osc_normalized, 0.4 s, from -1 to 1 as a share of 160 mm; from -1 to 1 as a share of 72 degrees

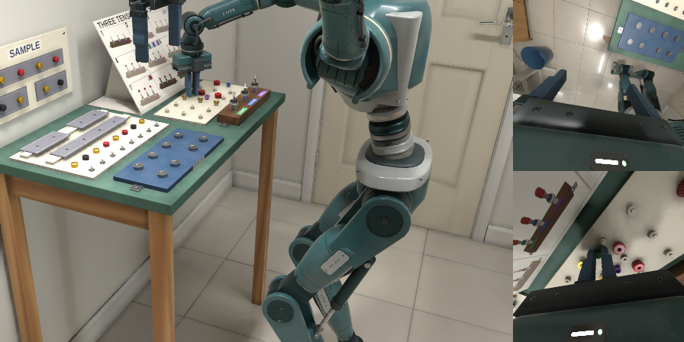R 567 -184 884, 0 0 -100, -60 -80 0, 12. L 333 464 1205, 0 0 -100, 0 -100 0, 110. Base. Camera -126 1332 1466, 26 -85 -45, -95 -32 5

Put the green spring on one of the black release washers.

[-0.136, 0.074, 0.281, 0.000, 0.000, 0.099, 0.83, 0.000, 0.000, 0.000, 0.000, 0.000, 0.000, -1.00, 0.000, 0.000, 0.000]
